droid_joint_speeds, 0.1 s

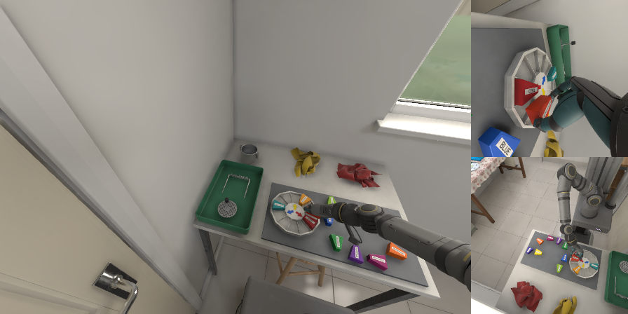R joints 80 48 67 125 13 22 -140, 461 -5 69, 56 0 -83, -1 100 0, 30, tips 12 10 104, 12 67 105, 6 38 53. Torso joints 507. Base. Camera 19 182 704, 70 21 -69, 29 -96 0

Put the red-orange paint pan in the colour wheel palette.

[-0.04, 0.07, -0.06, -0.01, -0.03, -0.05, -0.03, 0.82, 0.000, 0.000, 0.000, 0.000, 0.000, 0.000, 0.000, 0.000, 0.000, 0.000, 0.000, 0.000, 0.00]
